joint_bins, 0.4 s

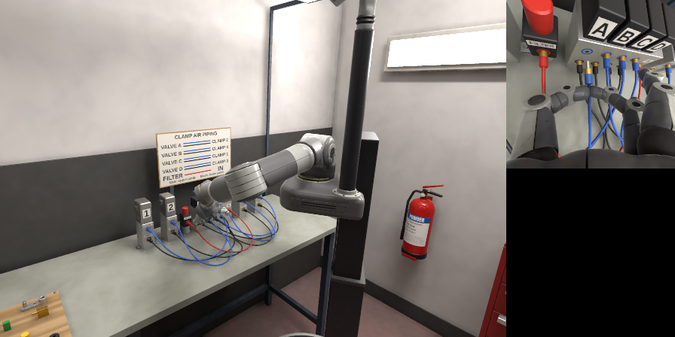R joints -71 93 -64 118 79 32 74, 557 -78 101, 29 -61 -73, -57 -73 38, 0, tips 0 -13 158, 30 92 178, 0 7 163, -30 91 177. Torso joints 990. Base. Camera -36 1106 720, 29 -92 -27, -95 -30 2

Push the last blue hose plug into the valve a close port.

141 125 123 117 109 140 132 1 128 125 130 128 133 126 128 132 131 128 133 127 128 128 128 128
